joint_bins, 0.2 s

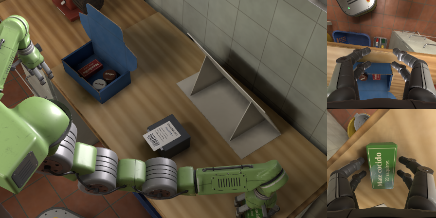R joints 64 34 28 37 43 -123 -140, 336 -707 35, 0 0 -100, -49 87 0, 78, tips 18 -47 147, 18 47 146, -18 47 147, -18 -47 146. L joints 2 -38 93 66 68 -154 -45, 443 198 134, 10 -4 -99, 33 94 -1, 50, tips 19 33 147, 18 -33 147, -18 -34 147, -18 34 146. Torso joints 752. Base. Camera -234 -662 1298, 52 26 -82, 44 -90 0

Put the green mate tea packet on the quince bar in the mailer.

128 128 128 128 128 128 128 151 128 129 128 128 125 128 128 125 128 128 131 128 128 128 128 128 128 128 128 101 128 128 128 128 128 128 128 128 128 128 128 128 128 128 128 128
